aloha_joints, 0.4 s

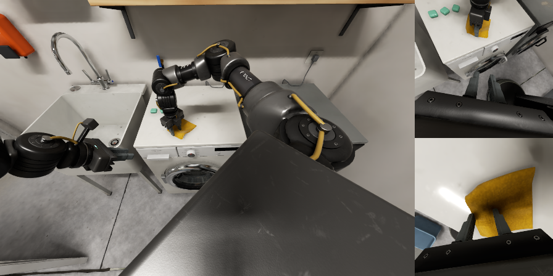R joints 91 35 -110 87 -71 2 137, 561 -303 16, 0 0 -100, 9 -100 0, 40. L joints 106 17 -112 111 -31 2 -79, 480 -51 169, 5 -61 -79, -100 -9 0, 22. Torso joints 747. Camera 101 -55 586, 42 -45 -79, -73 -68 0
[1.850, 0.293, -1.954, 1.935, -0.541, 0.032, -1.377, 0.20, 1.585, 0.608, -1.913, 1.510, -1.239, 0.027, 2.390, 0.36, 0.747]

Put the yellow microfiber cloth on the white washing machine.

[1.852, 0.295, -1.953, 1.937, -0.542, 0.033, -1.376, 0.20, 1.686, 0.603, -1.981, 1.560, -1.245, 0.098, 2.368, 0.34, 0.746]
